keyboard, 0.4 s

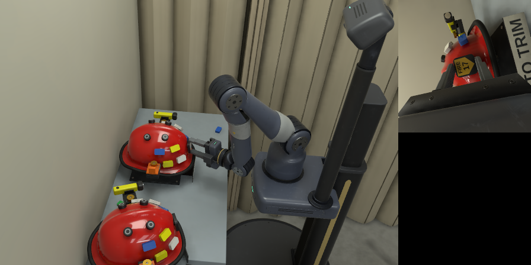R 23 991 1196, -82 11 56, 12 99 -1, 47. Base. Camera 1125, 3 61 79, 100 -5 0

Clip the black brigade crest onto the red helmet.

> a9 f1 w1 x10
